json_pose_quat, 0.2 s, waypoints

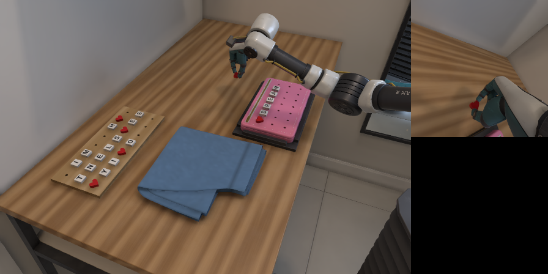R 502 -687 99, 1 -1 -100, 47 -88 1, 10, tips 15 28 124, 15 62 125, 6 45 63, -10 43 56, -22 42 51. Base. Camera 588 380 710, 2 -76 -65, -100 -3 0
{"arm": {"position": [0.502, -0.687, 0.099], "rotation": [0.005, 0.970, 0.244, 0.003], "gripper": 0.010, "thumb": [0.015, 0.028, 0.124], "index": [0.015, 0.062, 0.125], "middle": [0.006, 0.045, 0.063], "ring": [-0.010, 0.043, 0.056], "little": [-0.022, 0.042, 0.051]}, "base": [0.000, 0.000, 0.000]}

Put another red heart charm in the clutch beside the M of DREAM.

{"arm": {"position": [0.503, -0.686, 0.100], "gripper": 0.000, "thumb": [0.016, 0.037, 0.122], "index": [0.016, 0.053, 0.123], "middle": [0.006, 0.044, 0.063], "little": [-0.021, 0.042, 0.051]}, "base": [-0.040, 0.023, -0.073]}
